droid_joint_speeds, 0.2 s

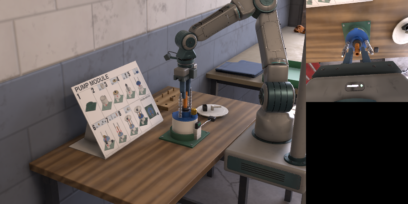R joints -121 -36 -84 124 -39 66 56, 407 97 192, 0 0 -100, 1 -100 0, 26. Torso joints 530. Base. Camera -380 1515 808, 51 -77 -37, -83 -55 -1

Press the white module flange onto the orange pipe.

[0.18, 0.03, 0.28, -0.21, 0.16, 0.30, -0.05, 0.77, 0.008, 0.000, 0.000, 0.00]
